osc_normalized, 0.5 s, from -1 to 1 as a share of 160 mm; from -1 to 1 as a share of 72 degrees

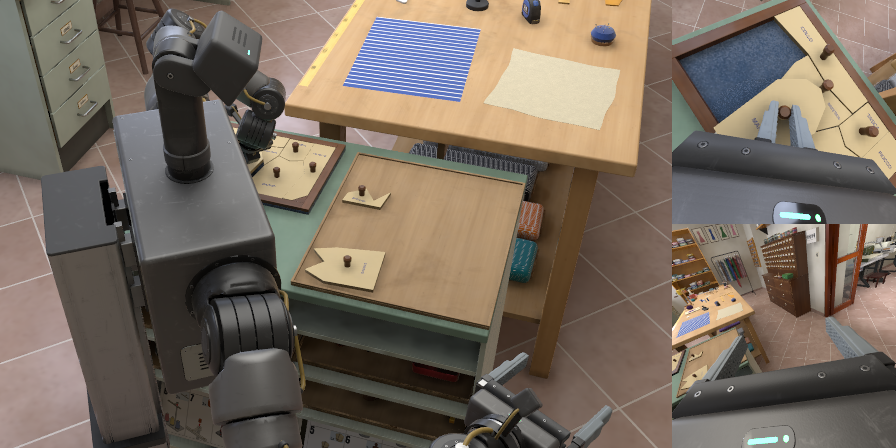R 423 -440 1248, 88 46 -14, 47 -88 1, 110. L 240 710 857, -9 65 -76, 99 16 2, 17. Base. Camera -38 -1000 2087, 22 73 -65, 96 -30 0

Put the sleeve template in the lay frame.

[0.000, 0.000, 0.000, 0.000, 0.000, 0.000, -1.00, 0.003, 0.000, -0.019, 0.000, 0.000, 0.000, 1.00, 0.000, 0.000, 0.000]
